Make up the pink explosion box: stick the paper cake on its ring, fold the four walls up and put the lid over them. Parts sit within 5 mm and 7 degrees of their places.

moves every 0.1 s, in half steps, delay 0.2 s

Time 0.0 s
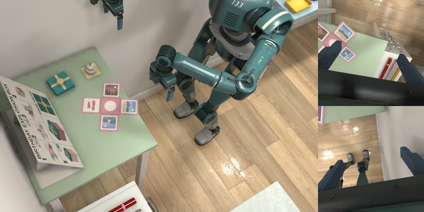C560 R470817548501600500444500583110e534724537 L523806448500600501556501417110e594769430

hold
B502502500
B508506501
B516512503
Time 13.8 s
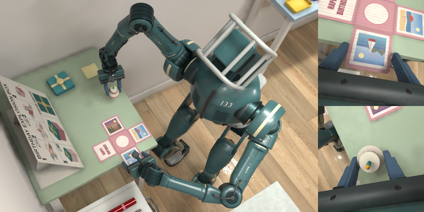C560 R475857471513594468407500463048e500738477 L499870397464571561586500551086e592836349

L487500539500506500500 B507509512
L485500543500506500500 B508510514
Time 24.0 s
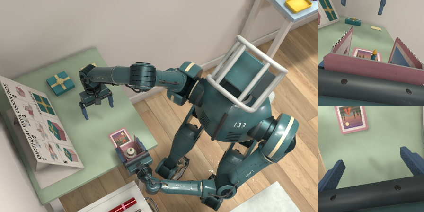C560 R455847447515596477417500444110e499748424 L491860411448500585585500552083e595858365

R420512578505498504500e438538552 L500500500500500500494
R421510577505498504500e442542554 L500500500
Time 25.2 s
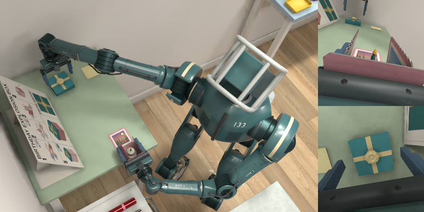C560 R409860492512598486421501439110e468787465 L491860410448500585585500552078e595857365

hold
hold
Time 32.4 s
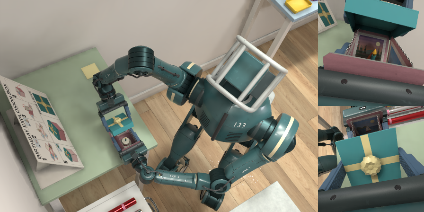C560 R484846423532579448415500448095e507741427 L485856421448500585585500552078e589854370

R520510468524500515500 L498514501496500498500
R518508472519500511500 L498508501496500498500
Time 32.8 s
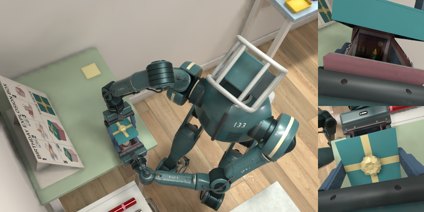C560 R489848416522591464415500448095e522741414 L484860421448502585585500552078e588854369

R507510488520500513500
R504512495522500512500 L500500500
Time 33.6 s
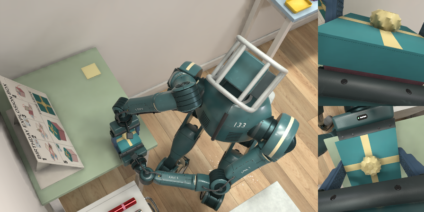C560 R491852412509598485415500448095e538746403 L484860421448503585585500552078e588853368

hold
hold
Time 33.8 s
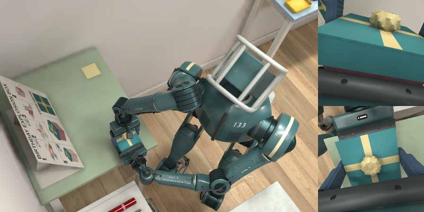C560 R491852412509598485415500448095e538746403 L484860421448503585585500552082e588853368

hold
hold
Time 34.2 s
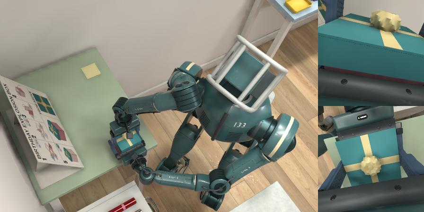C560 R491852412509598485415500448095e538746403 L484860421448503585585500552110e588853368

L515498476
R500502500 L529498453
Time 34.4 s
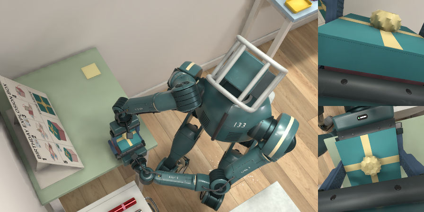C560 R491852412509598485415500448095e538746403 L485860420448503585585500552110e588853368

R500508500 L540498433
R500516500 L545496426
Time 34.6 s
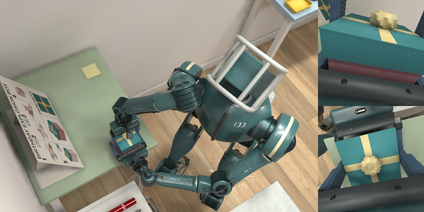C560 R491852412509598485415500448095e538746403 L488860416448503585585500552110e592854364

R499520503 L544490424
R499520503 L542484430
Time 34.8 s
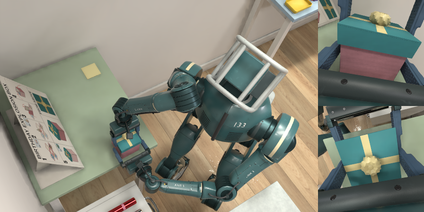C560 R491854412509598485415500448095e537747402 L494859405447503585585500553110e597855359

L535480444
L524482460
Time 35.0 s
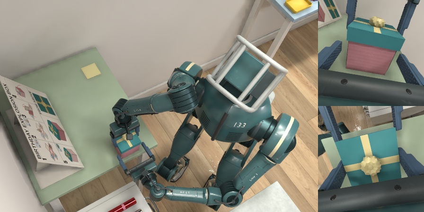C560 R491855413509598485415500448095e535747402 L497858400448503585585500553110e602856354

L511490481
L503496493
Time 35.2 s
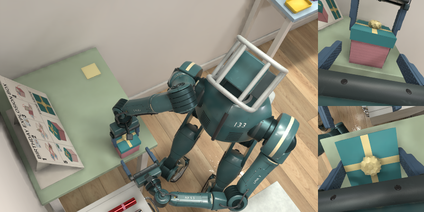C560 R491855413509598485415500448096e535747402 L501856394448503585585500553110e604855351

hold
hold
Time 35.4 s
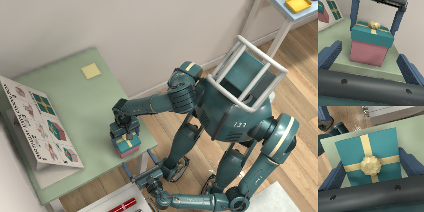C560 R491855413509598485415500448096e535747402 L501855394448503585585500552110e605855350

R500506500502500499504
hold
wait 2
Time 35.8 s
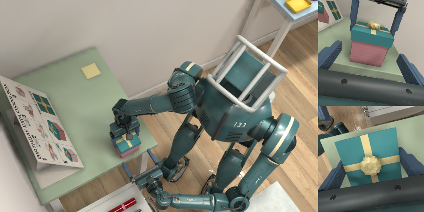C560 R491855413509598485415500448097e535747402 L501855394448503585585500552110e605855350

hold
R501504502500500500513
R499498503
R494464509
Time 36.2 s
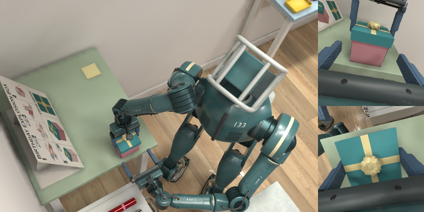C560 R491856413509598485415500448101e535747402 L501855394448503585585500552110e605855350

R487432520e531474525 L500500500
R475426542e513468535
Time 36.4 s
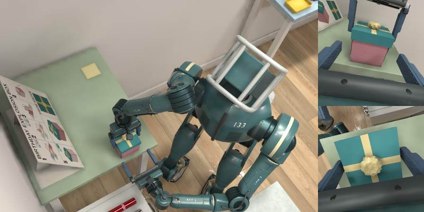C560 R491855413509598485415500448110e537746403 L500855394448503585585500552110e605855350

R463434560e488472536
R463450560e477478531
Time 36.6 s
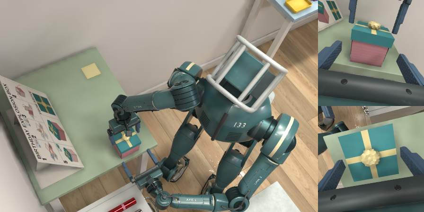C560 R489846416509598485415500448110e538743407 L501855394448503585585500552110e605855350

R471464547e479484523
R485482524e489492512
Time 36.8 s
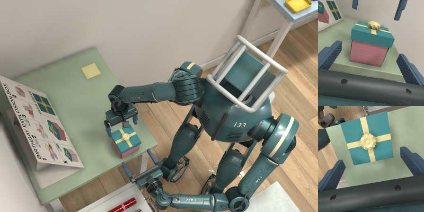C560 R484840423509598484415500448110e536740411 L500855394448503585585500552110e605855350

Re497498502
hold
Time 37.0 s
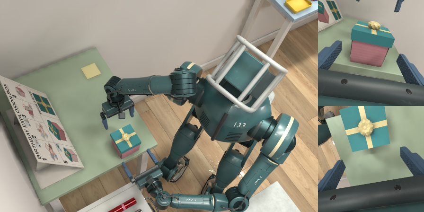C560 R482836427509598484415500448110e534739412 L500855394448503585585500552110e605855350

hold
hold
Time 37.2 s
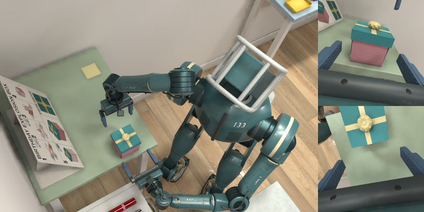C560 R482836428509598485415500448110e534739412 L500855394448503585585500552110e605855350

hold
hold
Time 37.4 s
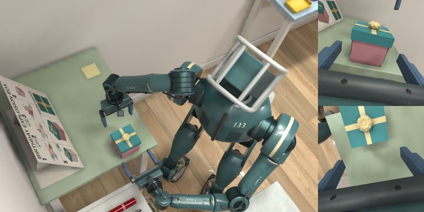C560 R482836428509598485415500448110e534739412 L501855394448503585585500552110e605855350

hold
hold
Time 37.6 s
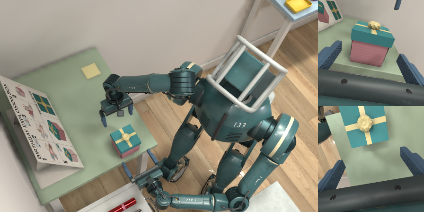C560 R482836428509598485415500448110e534739412 L500855394448503585585500552110e605855350

hold
hold
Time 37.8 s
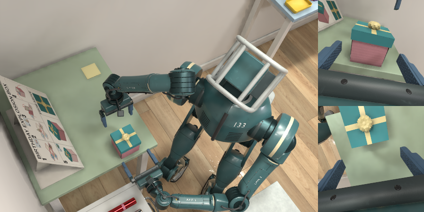C560 R482836428509598485415500448110e534739412 L500855394448503585585500552110e605855350

hold
hold
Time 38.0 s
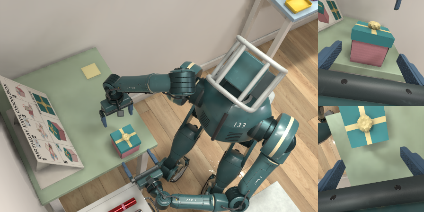C560 R482836428509598485415500448110e534739412 L500855394448503585585500552110e605855350

done
